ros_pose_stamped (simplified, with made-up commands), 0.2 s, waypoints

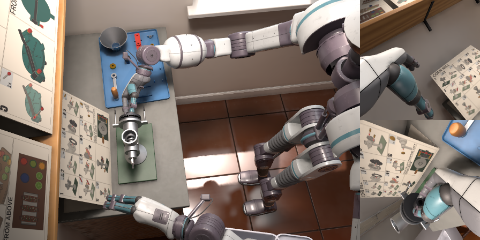R 713 -119 1028, 6 100 4, 49 1 -87, 10, tips 24 37 153, 24 78 155, 9 56 79. L 696 301 1216, 60 -22 -77, -72 26 -64, 119, tips 21 14 152, 30 -130 154, 6 -130 154. Base. Camera 571 515 2225, -4 -44 -90, -100 8 0
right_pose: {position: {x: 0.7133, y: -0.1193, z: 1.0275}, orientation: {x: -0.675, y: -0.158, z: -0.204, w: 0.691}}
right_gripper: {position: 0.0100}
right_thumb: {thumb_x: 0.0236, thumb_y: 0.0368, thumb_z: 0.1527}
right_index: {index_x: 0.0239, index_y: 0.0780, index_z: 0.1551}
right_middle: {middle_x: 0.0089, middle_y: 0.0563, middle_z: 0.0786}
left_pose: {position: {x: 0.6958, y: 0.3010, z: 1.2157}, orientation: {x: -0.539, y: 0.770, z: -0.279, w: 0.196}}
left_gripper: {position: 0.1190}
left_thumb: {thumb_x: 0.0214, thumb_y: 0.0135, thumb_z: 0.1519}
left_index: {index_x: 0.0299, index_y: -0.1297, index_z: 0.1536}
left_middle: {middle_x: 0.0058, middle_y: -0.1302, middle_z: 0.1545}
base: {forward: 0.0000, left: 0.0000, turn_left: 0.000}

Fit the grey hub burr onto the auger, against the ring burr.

right_pose: {position: {x: 0.7126, y: -0.1140, z: 1.0286}, orientation: {x: -0.674, y: -0.158, z: -0.204, w: 0.692}}
right_gripper: {position: 0.0000}
right_thumb: {thumb_x: 0.0265, thumb_y: 0.0607, thumb_z: 0.1447}
right_index: {index_x: 0.0282, index_y: 0.0516, index_z: 0.1456}
right_middle: {middle_x: 0.0089, middle_y: 0.0564, middle_z: 0.0785}
left_pose: {position: {x: 0.6953, y: 0.3010, z: 1.2160}, orientation: {x: -0.539, y: 0.770, z: -0.280, w: 0.196}}
left_thumb: {thumb_x: 0.0213, thumb_y: 0.0135, thumb_z: 0.1519}
left_index: {index_x: 0.0300, index_y: -0.1296, index_z: 0.1536}
left_middle: {middle_x: 0.0058, middle_y: -0.1301, middle_z: 0.1545}
base: {forward: 0.0000, left: -0.0001, turn_left: 0.000}
